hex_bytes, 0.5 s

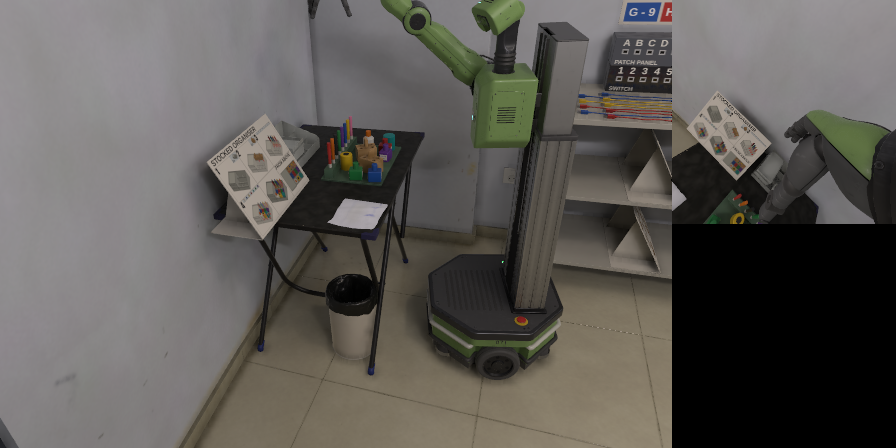R -36 318 1779, 0 100 0, -100 0 10, 96, tips 15 -12 123, 21 106 124, 4 106 125, -13 107 122. Base. Camera 1628, -3 53 85, 100 6 0

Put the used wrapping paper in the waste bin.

800800800800800800000800800800800800800800800800800800800800800BBB
